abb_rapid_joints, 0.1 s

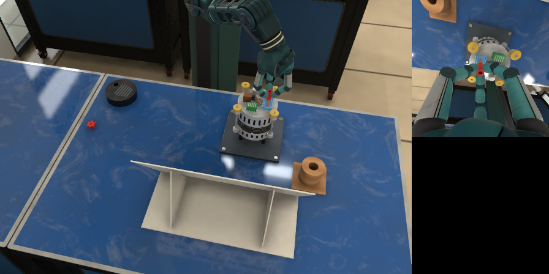R joints -89 40 78 17 -81 157, 55 556 226, 0 0 -100, 43 -90 0, 10, tips 0 -14 152, 12 7 152, -11 6 152. Torso joints 774. Base. Camera 614 1116 981, -33 -53 -78, -84 54 -1
MoveAbsJ [-89.4,39.5,77.8,16.5,-80.9,156.8], vmax, fine, tool0;
g_MoveTo 9.9;
Set_thumb [0.0,-13.5,151.8];
Set_index [11.7,6.7,152.2];
Set_middle [-11.0,6.4,152.2];
Set_torso [774.0];
Set_base [0.0,0.0,0.0];

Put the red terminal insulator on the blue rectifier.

MoveAbsJ [-89.4,38.5,76.4,16.7,-78.5,156.1], vmax, fine, tool0;
g_MoveTo 0.0;
Set_thumb [0.0,-3.5,146.7];
Set_index [-0.4,-3.3,144.2];
Set_middle [1.0,-0.7,145.1];
